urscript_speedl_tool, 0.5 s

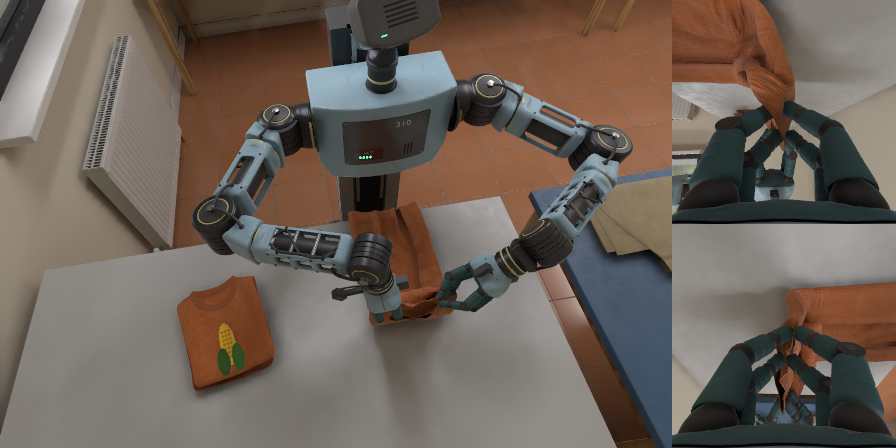R 57 804 294, 18 98 -3, -12 5 99, 0, tips 19 2 130, 19 17 130, -19 10 132, -19 -6 132. L 184 804 310, -70 68 -21, 26 -4 -96, 0, tips 19 5 132, 19 -11 132, -19 -6 133, -19 9 132. Base. Camera 1753, -5 84 53, 100 6 0

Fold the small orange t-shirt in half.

speedl(in_tool([-0.002, 0.009, -0.010, 0.03, 0.00, -0.03]), a=5) # right
rq_move(255) # right
set_thumb([0.000, 0.000, 0.000]) # right
set_index([0.000, 0.000, 0.000]) # right
set_middle([0.000, 0.000, 0.000]) # right
set_ring([0.000, 0.000, 0.000]) # right
speedl(in_tool([-0.007, -0.010, -0.007, 0.08, -0.02, 0.11]), a=5) # left
rq_move(255) # left
set_thumb([0.000, 0.000, 0.000]) # left
set_index([0.000, 0.000, 0.000]) # left
set_middle([0.000, 0.000, 0.000]) # left
set_ring([0.000, 0.000, 0.000]) # left
set_base([0.000, 0.000, 0.000])
